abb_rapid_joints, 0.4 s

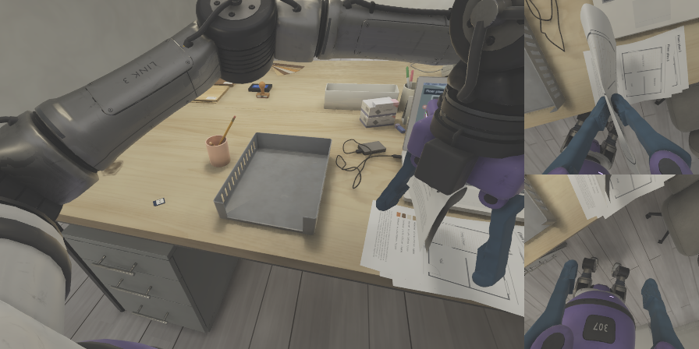R joints 107 6 -87 85 -74 96 -101, 444 31 276, 0 0 -100, 0 -100 0, 100. L joints 109 10 -120 52 116 -81 79, 647 141 205, 7 6 -100, 67 -74 0, 2. Torso joints 163. Camera 206 -53 519, 34 71 -62, 87 -49 -8
T_ROB_R: MoveAbsJ [106.6,6.5,-87.2,84.5,-73.9,96.1,-100.7], vmax, fine, tool0;
T_ROB_R: g_MoveTo 100.0;
T_ROB_L: MoveAbsJ [108.8,9.9,-119.5,52.4,115.9,-81.0,78.6], vmax, fine, tool0;
T_ROB_L: g_MoveTo 1.7;
Set_torso [163.4];

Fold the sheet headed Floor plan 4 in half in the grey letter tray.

T_ROB_R: MoveAbsJ [106.6,6.6,-87.2,84.6,-73.9,96.1,-100.7], vmax, fine, tool0;
T_ROB_L: MoveAbsJ [114.5,28.1,-122.1,75.0,112.4,-70.0,81.7], vmax, fine, tool0;
T_ROB_L: g_MoveTo 4.3;
